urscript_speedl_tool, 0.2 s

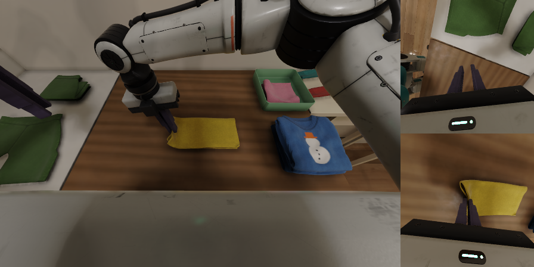R -96 380 255, 19 98 0, 98 -19 -1, 5. L -385 244 223, 0 100 4, -49 -4 87, 22. Base. Head 0 58. Camera 422, 0 85 53, 100 0 0

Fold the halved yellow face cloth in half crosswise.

speedl(in_tool([0.000, 0.031, -0.027, 0.10, 0.00, 0.00]), a=5) # right
rq_move(255) # right
speedl(in_tool([0.000, 0.000, 0.000, 0.00, 0.00, 0.00]), a=5) # left
rq_move(210) # left
set_base([0.000, 0.000, 0.00])
set_head([0.00, 0.00])
